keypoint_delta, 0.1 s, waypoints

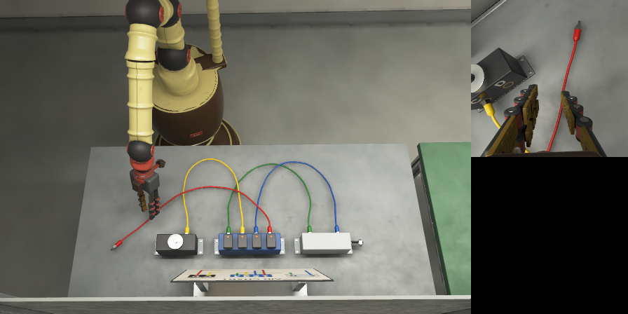R -344 1447 458, -6 90 -43, -85 19 50, 36. Base. Camera 1546, -2 91 42, 100 2 0

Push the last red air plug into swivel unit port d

R455507449487518529493508540 B500499500
